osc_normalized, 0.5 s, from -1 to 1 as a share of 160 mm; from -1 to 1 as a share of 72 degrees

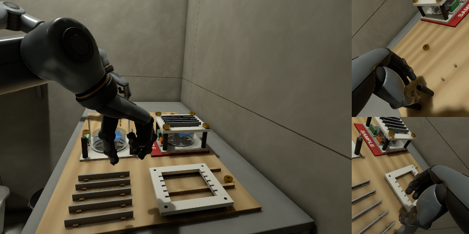R 618 -195 968, 0 0 -100, 90 43 0, 38, tips 17 20 124, 26 74 125, 6 74 124, -13 40 66. L 608 425 927, 0 0 -100, -97 26 0, 22, tips 17 -27 124, 25 -66 125, 6 -66 125, -13 -40 66. Base. Camera 602 -574 1171, 27 91 -31, 96 -26 7

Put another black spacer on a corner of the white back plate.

[0.000, 0.000, 0.000, 0.000, 0.000, 0.000, 0.22, 0.000, 0.000, 0.000, 0.000, 0.000, 0.000, 0.000, 0.000, 0.000, 0.000, 0.000, 0.000, 0.009, -0.044, -0.180, 0.005, -0.003, -0.001, 0.79, 0.000, -0.047, 0.000, 0.001, 0.038, 0.000, 0.000, 0.046, 0.000, 0.000, 0.000, 0.000, 0.000, 0.000, 0.000]
